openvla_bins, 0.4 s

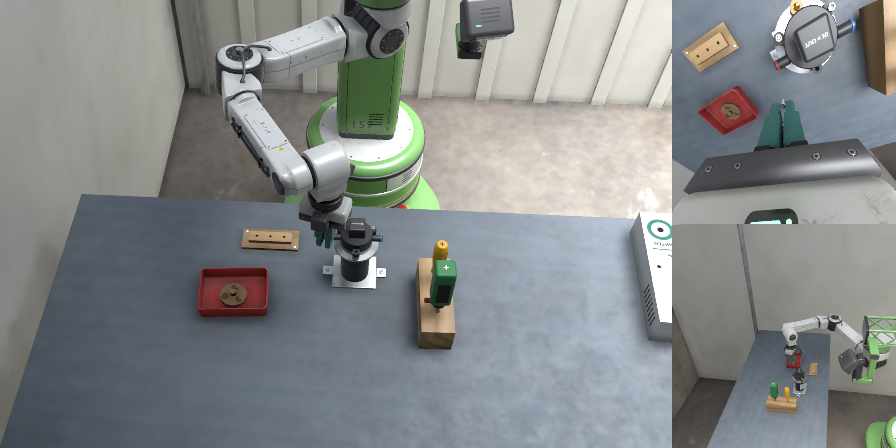R -23 31 1615, -2 62 78, 95 25 -17, 8. Base. Camera 2344, 2 -62 -78

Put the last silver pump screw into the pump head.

173 131 139 129 100 92 0 128 128 128
